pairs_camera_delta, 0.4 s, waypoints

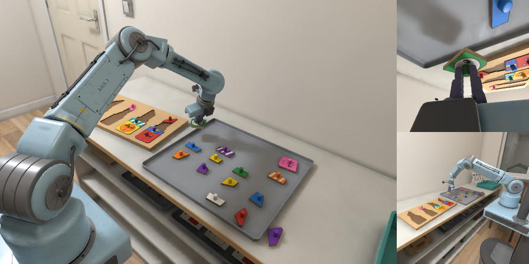R 6 -53 1075, -22 65 73, -79 33 -53, 11. Base. Camera 637, 4 -83 -55

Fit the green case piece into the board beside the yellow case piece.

position x=-151 y=-22 z=+22 rotation rx=+2.0 ry=-20.6 rz=-13.2 grip=-11
